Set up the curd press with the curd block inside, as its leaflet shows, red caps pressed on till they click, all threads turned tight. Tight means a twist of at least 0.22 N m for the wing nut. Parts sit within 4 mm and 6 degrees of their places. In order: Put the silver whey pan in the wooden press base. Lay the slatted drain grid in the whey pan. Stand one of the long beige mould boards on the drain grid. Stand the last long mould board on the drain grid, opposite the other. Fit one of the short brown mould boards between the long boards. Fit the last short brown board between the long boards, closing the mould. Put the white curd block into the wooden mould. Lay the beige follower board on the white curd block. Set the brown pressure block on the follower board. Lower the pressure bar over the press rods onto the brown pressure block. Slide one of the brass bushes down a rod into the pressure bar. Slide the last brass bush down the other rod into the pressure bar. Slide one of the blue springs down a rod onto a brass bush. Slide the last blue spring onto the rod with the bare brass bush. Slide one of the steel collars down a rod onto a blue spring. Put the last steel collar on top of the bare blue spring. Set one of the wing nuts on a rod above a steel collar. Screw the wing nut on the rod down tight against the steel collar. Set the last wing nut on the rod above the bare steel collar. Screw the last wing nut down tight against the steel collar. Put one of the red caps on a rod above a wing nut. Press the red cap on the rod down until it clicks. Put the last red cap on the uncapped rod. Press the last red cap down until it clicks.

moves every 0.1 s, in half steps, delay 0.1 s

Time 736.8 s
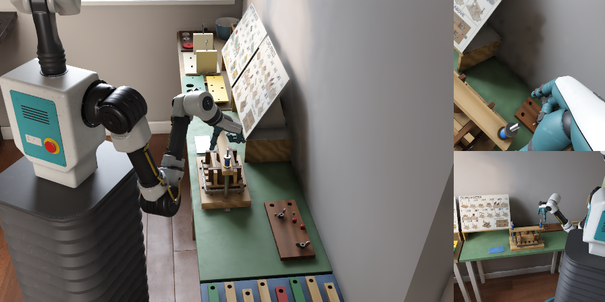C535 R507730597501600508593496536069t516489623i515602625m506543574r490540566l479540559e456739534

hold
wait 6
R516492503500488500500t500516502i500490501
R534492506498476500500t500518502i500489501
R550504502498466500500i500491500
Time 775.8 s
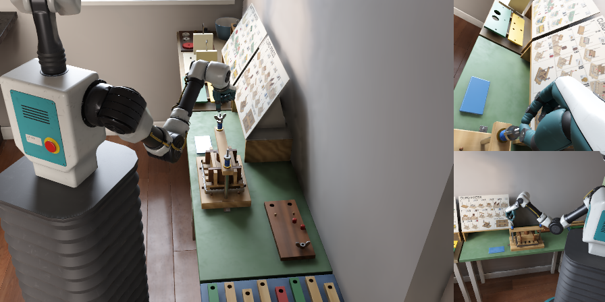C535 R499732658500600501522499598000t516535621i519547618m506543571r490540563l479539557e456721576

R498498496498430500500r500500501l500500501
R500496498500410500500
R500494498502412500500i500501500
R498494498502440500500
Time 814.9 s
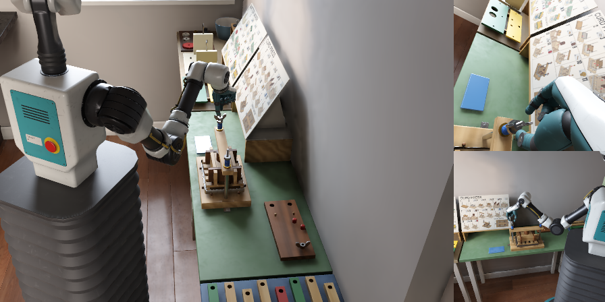C535 R499733657500600500528500596014t515526624i515568625m507543574r490540567l479539560e454722576

R498496498500516500500
R498498498500516500500
R498498498500516500500
R496498500500518500500
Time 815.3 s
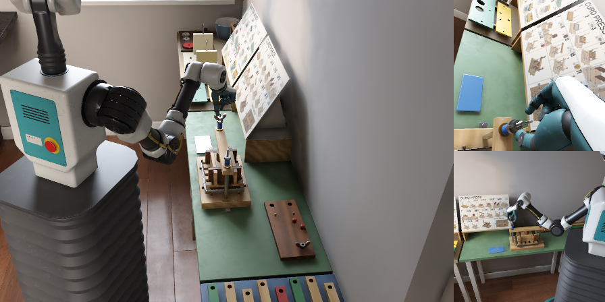C535 R499733656500600500537500593014t515526624i515568625m507543574r490540567l479539560e453722576

R496496500500518498500
R496496498500516498500
R498496498500516500500
R498496498500516500500
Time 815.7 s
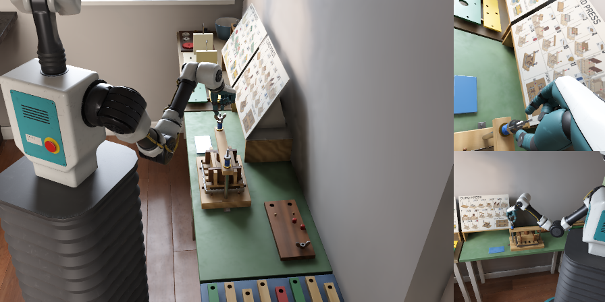C535 R499733656500600500548500588014t515526624i515568625m507543574r490540567l479539560e450722577

R498496500500514500500
R496496500500510500500
hold
hold
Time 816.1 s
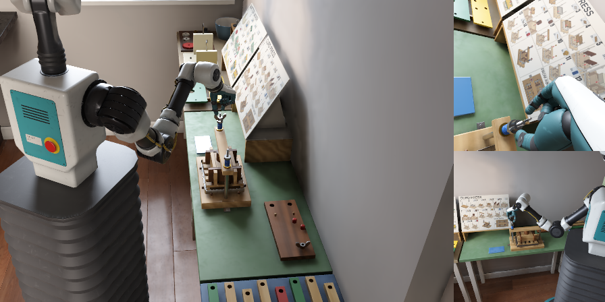C535 R499733657500600500556500583014t515526624i515568625m507543574r490540567l479539560e448722578

hold
R498498498
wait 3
R498508498
R498520498
R498526498
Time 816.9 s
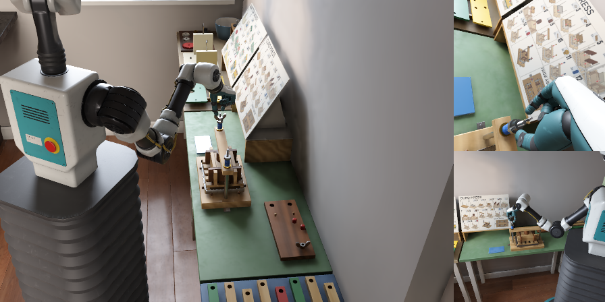C535 R499734656500600500556500583014t515526624i515568625m507543574r490540567l479539560e448722578

R496524500500502498500
R496512500500514498500
R496502500500526500500
R498496498500534500500
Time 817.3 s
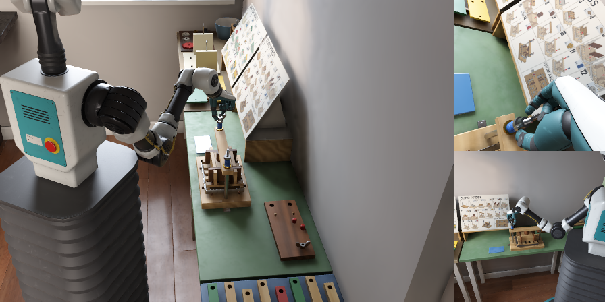C535 R499738657500600500560500580014t515526624i515568625m507543574r490540567l479539560e446724576

R498496498500536500500
R496496500500536500500
R498496500500534498500
R498496500500534498500t501503500i500497500r500500499
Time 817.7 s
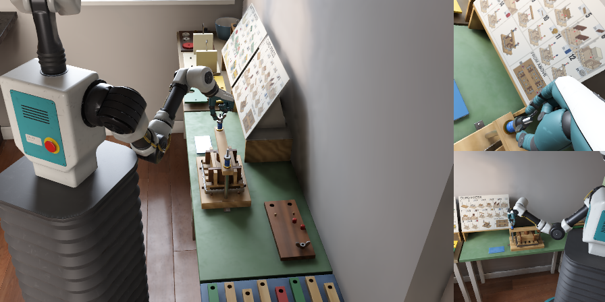C535 R499738656500600500578500563015t514526624i515568625m507543574r490540567l479539560e443722578

R498496498500536500500t502508499i501493499m500500498r500500497l500500498
R498496498500536500500t503512497i501489497m500500497
R498498498500534500500t504511498m500500497r500500497l501500497
R498496496500526498500t506508499i500492498m500500497r500500497
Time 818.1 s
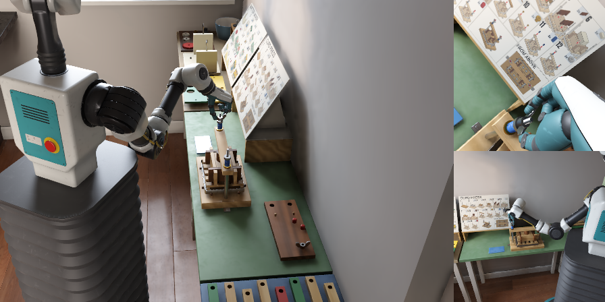C535 R499738657500600500590500543013t509527624i517568626m507543572r490540564l479539558e441720581

R498496498500498500500t507506500i499494499m500500497r500500497l501501497
R498496498500490500500m500500497r500500497
Rm500500497l500500498
Rt507506499m500500497r500501498l500501498
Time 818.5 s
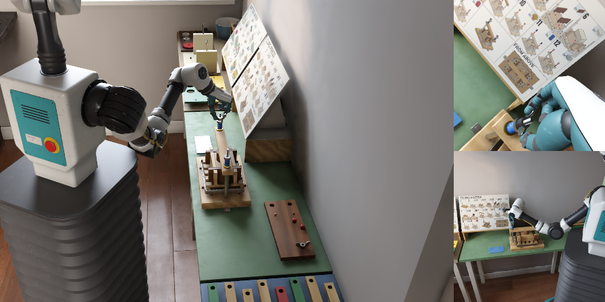C535 R499738657500600501591500542013t508527624i517567626m507543568r490540561l479540555e440720581

hold
Rt507504500i499495499m500501499l500501499
R498496496500496500500t507503500i499497499m500501500r499501500
R498496496500488500500t507502500m500500502r499501501l500499501
R498494496498476500500i499498499m500500503r500500502l500499502
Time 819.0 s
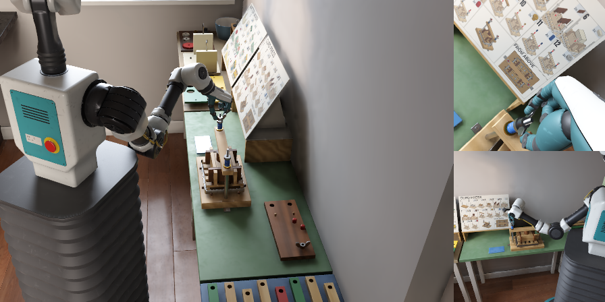C535 R499738657500600501590500543014t508527624i516567626m507544566r490541559l479541553e440720581

R498494496498464500500t506502500m500500503r500500503l500499503
R496484496500462498500t505501500i499498499m500500503
R496468496500466498500r500500502l501500502
R496460498500478500500t502502500i500498500m500500502
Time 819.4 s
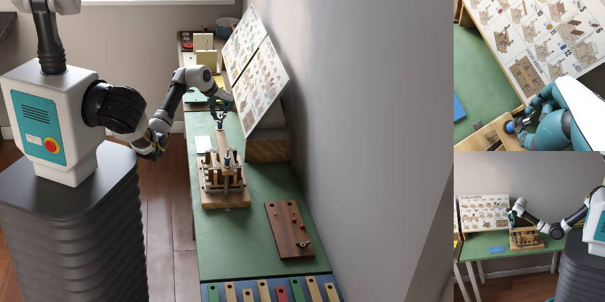C535 R499738656500600500579500561013t513527624i516567625m507544569r490541562l478540556e442722579

R498460498500488500500t501504499i500496499
R496472500t500499500i500501500m500500502r500500502l500500502
R498484500500498500500m500500502
Rm499500502r500500502
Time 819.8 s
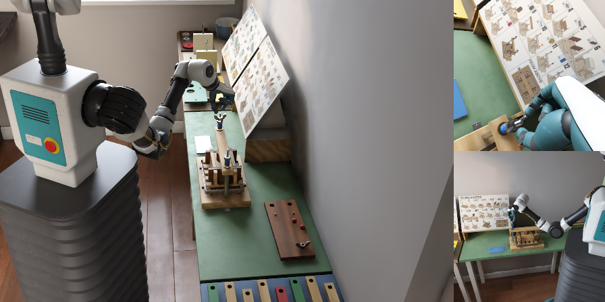C535 R499731656500600500572500569009t515530624i516564624m507544571r490541563l479540557e444720580

R498498498m499500502r500500502l500500501
Rr500499501
R501496490500504500500m500500501l500499501
R512498475500510500500
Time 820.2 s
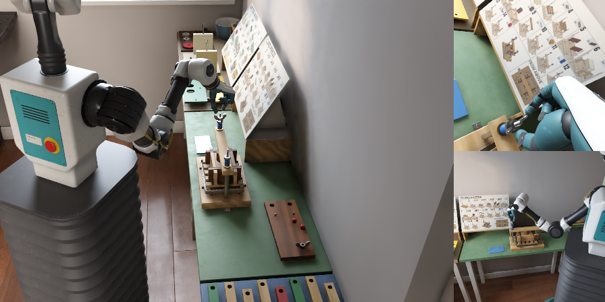C535 R499731656500600499572500570013t515527624i516567625m506543574r490540566l479540559e444720581

R527504452500518500500
R541510427500526500500
R548516410500534500500
R553520404500538500500
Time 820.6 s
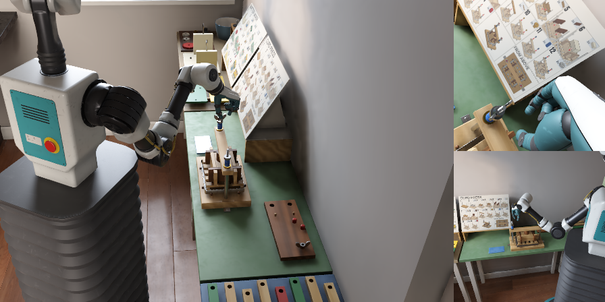C535 R506733646500600500581500559013t515527624i516567625m506543574r490540566l478539560e447724576

R553522404500538500500
R553524404500538498500
R553526404498538498500
R553528404498538500500
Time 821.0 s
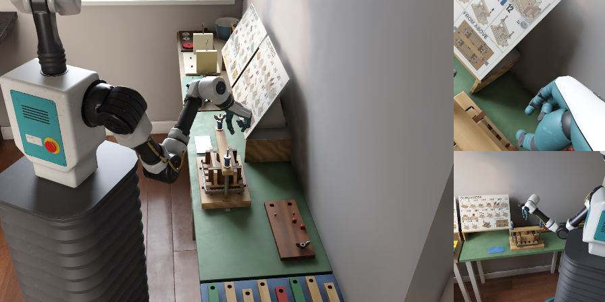C535 R517738626500600500593500536013t515527624i516567625m506543574r490540566l478539560e455730563

R554528406500538500500
R554530406500538500500
R553530404500538500500
R553532404500538500500
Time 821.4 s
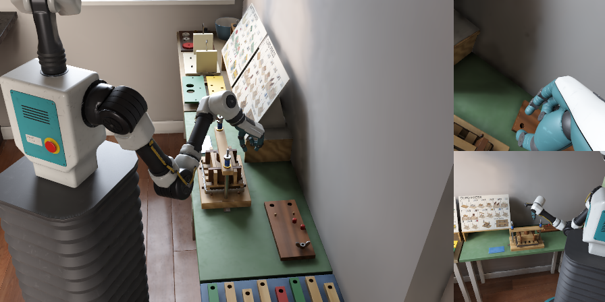C535 R528745608500600500599500510013t515527624i516567625m506543574r490540566l478539560e465734547

R554534406498538500500
R552534408498538500500
R552534408500538498500
R552536406500538498500
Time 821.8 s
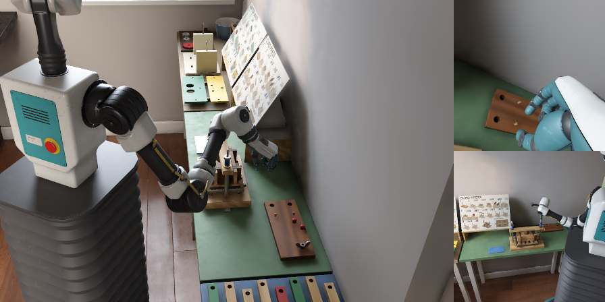C535 R540752589499600500599501484013t515527624i516567625m506543574r490540566l478539560e475732530

R554538406500538500500
R554538408500538500500
R552540410500538500500
R550542410498538500500
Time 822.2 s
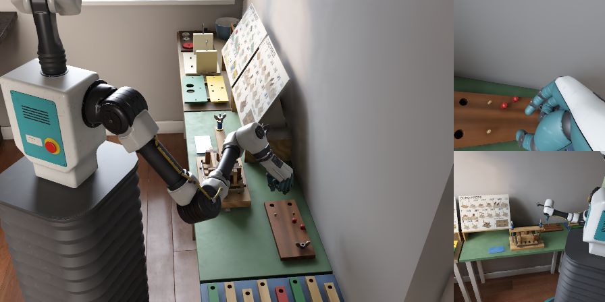C535 R551760570500600501591501459013t515527624i516567625m506543574r490540566l478539560e485725513

R550544412498538500500
R550548412500540498500
R548550416500538498500
R545552423500536500500
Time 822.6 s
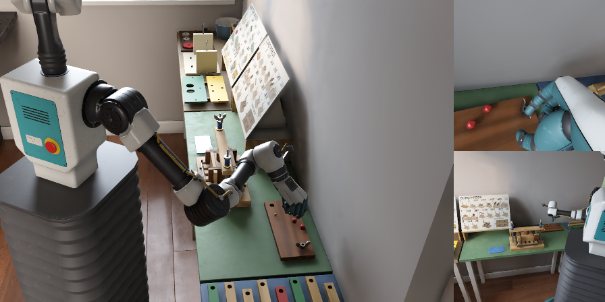C535 R563772551500600501575500433013t515527624i516567625m506543574r490540566l478539560e491718505

R538546437500530500500
R525536456500522498500
R512522473498514498500
R503508490
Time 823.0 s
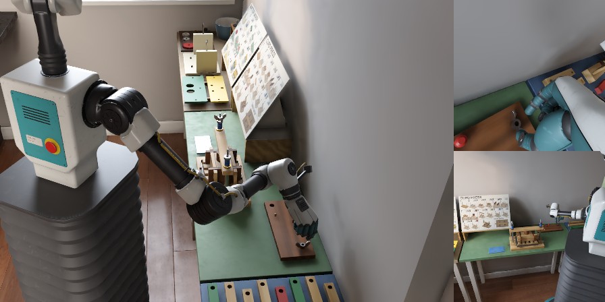C535 R569780540500600500562500422013t515527624i516567625m506543574r490540566l478539560e492718507

hold
hold
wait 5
R500510502
R500524500
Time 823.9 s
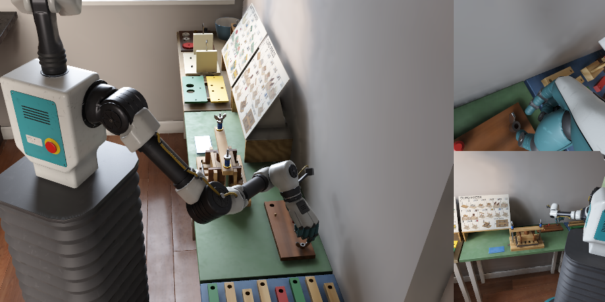C535 R569780540500600500562500421013t515527624i516567625m506543574r490540566l478539560e492718507

R498532500
R498530500500502500500
R498524500
R498520502500500500500
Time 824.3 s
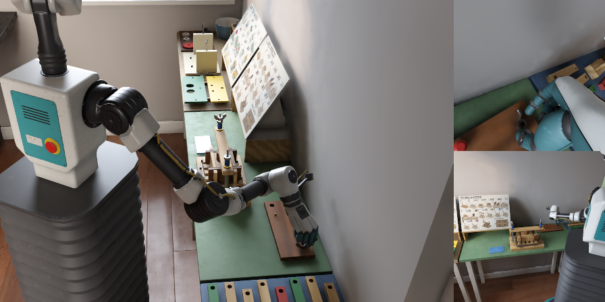C535 R569787540500600500561500421013t515527624i516567625m506543574r490540566l478539560e489721512

hold
R498502500
hold
Rt500504500i499497500
hold
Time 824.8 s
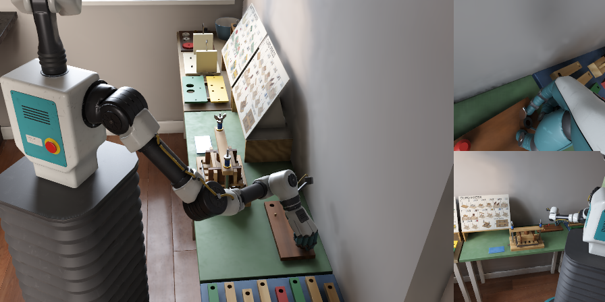C535 R569789540500600500562500421013t515527624i516567625m506543574r490540566l478539560e489722513

hold
Rt500503500i500496500
Rt500503500
Ri500496500
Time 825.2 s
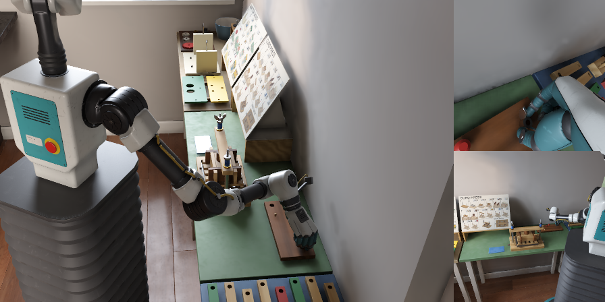C535 R569789540500600500562500421007t515531624i515564625m506543574r490540566l478539560e489722513

Rt500503500i500496500
Rt500503500i500496500
Rt500501500i500499500
Rt501505498i501495498m500500499r500500499l501500499
Rt501510497i502490497m500500497r500500497l501500497
Rt501512496i502488496
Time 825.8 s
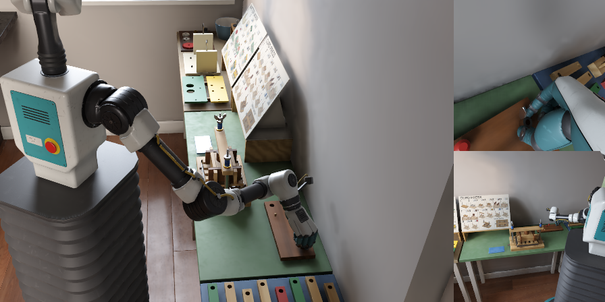C535 R569789540500600500561500421004t515533624i515561625m506544574r490540566l479539559e489722513

Rm500500497r500500497l501500497
Rt501512496m500500497r500500497l501500497
Rm500500497
Ri502488496m500500497r500500497l500500498
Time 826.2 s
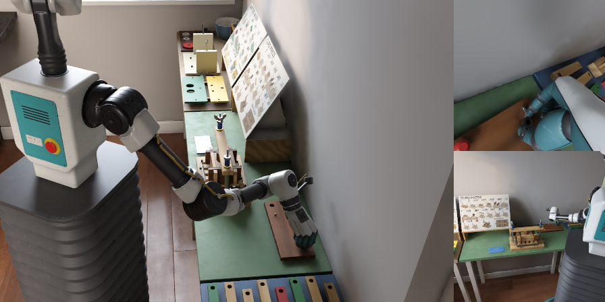C535 R569789540500600500562500421003t515534624i516560625m506544570r490540562l479539556e489722513

Rt501511497m500500497r500500497l500500498
R496494502
R494476504500496500500m500500497r500501498l500501498
R491456511500490500500
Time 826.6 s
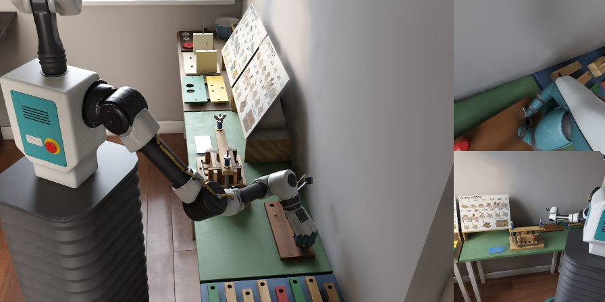C535 R569788541500600500562500422003t515534624i516560625m506544566r491540558l479539553e489722512

R478434528500474500500i501489496m500500497
R463422547500458500500t502512496m500501498r499501499l500501499
R456414561500448500500
R459414569500446500500
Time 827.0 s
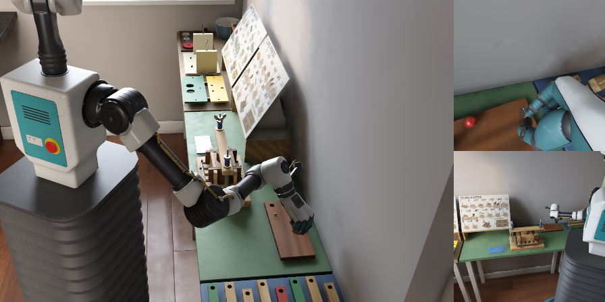C535 R563774548500600500579500439003t515534624i516560625m506545563r490541557l479541551e491717501

R461414575498444500500r500502499l500501499
R461416577498442500500
R459418577500444500500
R455420575500444500500
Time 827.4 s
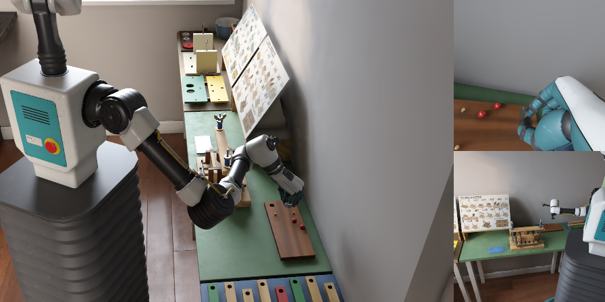C535 R556760561501600499595499469003t515534624i516560625m506545563r490543556l478541551e493712497

R451422576500444500500
R445424578500442500500
R439430576500444500500
R431436575500444500500
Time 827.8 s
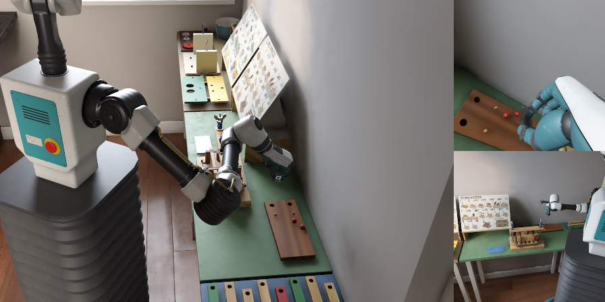C535 R547745576502600499600498508003t515534624i516560625m506545563r490543556l478542550e497707496

R421444570500444500500
R412450564502444500500
R406460559502444500500
R399468553500444500500
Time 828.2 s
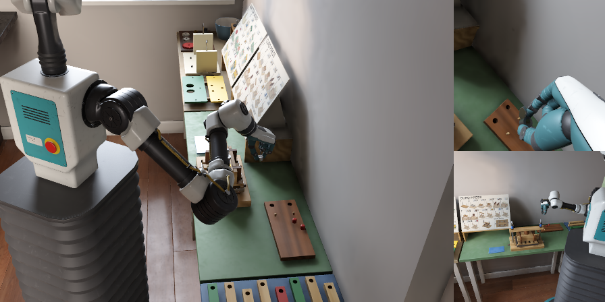C535 R531734589502600500589498545003t515534624i516560625m506545563r490543556l478542550e495712501

R399476543500446500500
R404484535500452500500
R423492523500462500500
R447496516500474500500
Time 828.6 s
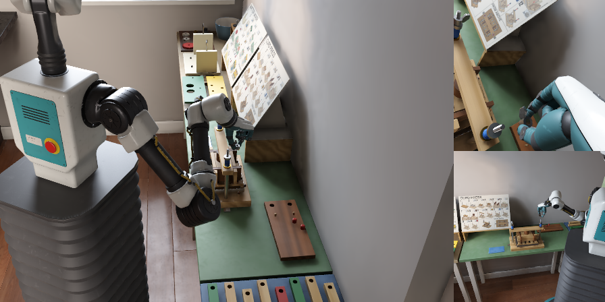C535 R512731596503600501568497573003t515534624i516560625m506545563r490543556l478542550e485724510

R472496508
R488498503500496500500
R496498502
hold
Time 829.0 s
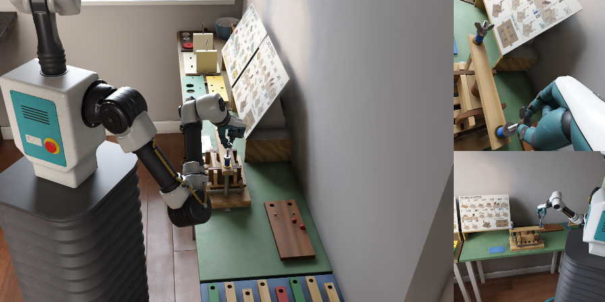C535 R507730597503600501562497578003t515534624i516560625m506545563r490543556l478542550e479729513

hold
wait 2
R496498504
hold
hold
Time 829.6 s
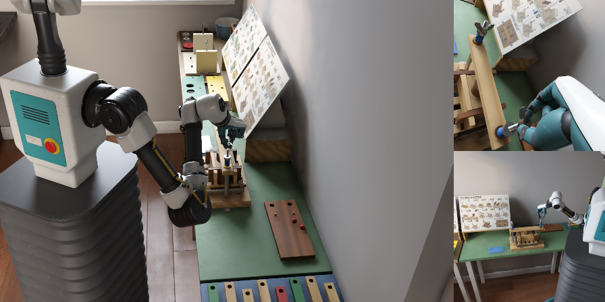C535 R507731597503600501562497578003t515534624i516560625m506545563r490543556l478542550e478730514

hold
R496502502496500502500
R496506504492500505500
R496508504490500507500
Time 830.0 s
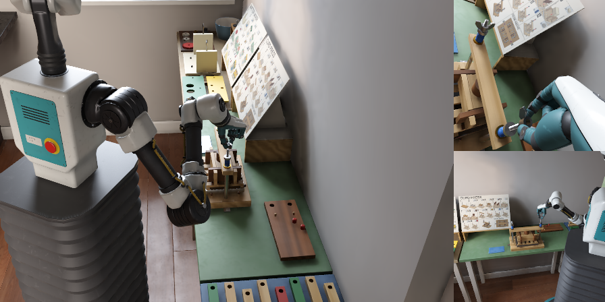C535 R507731597502600500562499578003t515534624i516560625m506545563r490543556l478542550e478730514

R496508504490500507500
hold
R498500502
hold
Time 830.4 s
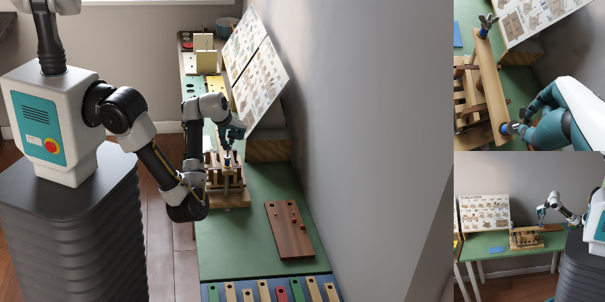C535 R507733598498600495562505578003t515534624i516560625m506545563r490543556l478542550e477731519

hold
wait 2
R496498502
R496502502
R496506500500500498500
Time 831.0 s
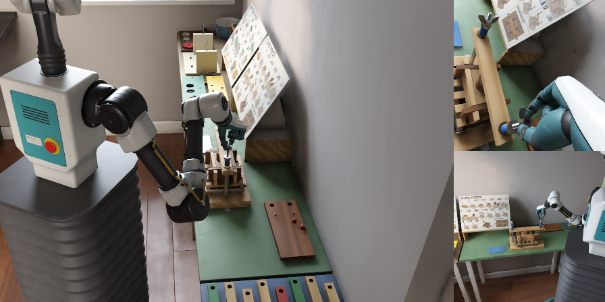C535 R507733598498600495562505578003t515534624i516560625m506545563r490543556l478542550e477731519

R496508500502500498500
R498496502500500500500
Rt501510497
hold
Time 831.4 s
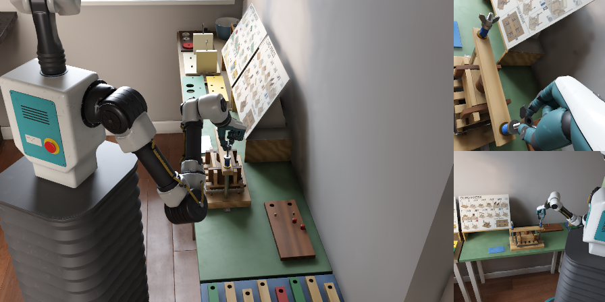C535 R506733598499600496562504578003t515535623i515561625m506545563r490543556l478542550e476731518

hold
hold
hold
R496490502
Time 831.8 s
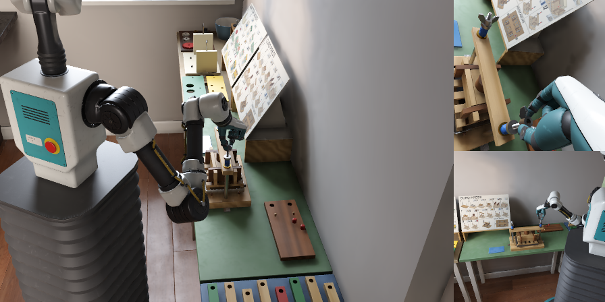C535 R507733598498600495562505578003t515535624i516561625m506545563r490543556l478542550e477731519

R496484502
hold
R498492502
hold
